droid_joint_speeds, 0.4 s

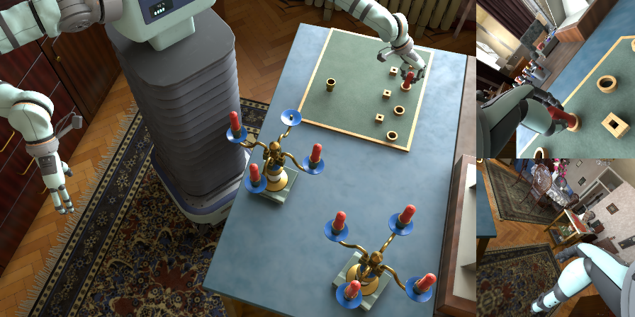R joints -29 90 31 125 84 -80 81, 360 -470 337, 0 0 -100, 90 -43 1, 81, tips 12 -8 104, 17 86 105, 4 87 105. L joints 14 47 -3 63 47 -53 37, 470 579 63, 1 1 -100, -87 -50 -1, 13, tips 13 -26 104, 20 -52 105, 5 -51 106. Torso joints 353. Base. Camera 986 -366 1258, -44 24 -87, 57 82 -6

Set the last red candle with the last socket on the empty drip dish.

[0.00, 0.00, 0.00, 0.00, 0.00, 0.00, 0.00, 0.00, 0.000, 0.000, 0.000, 0.000, 0.000, 0.000, 0.000, 0.000, 0.000, -0.02, 0.04, 0.03, 0.11, 0.04, -0.11, 0.06, 1.00, 0.000, 0.000, 0.000, -0.001, 0.004, -0.001, 0.000, 0.000, 0.000, 0.000, 0.000, 0.000, 0.000]
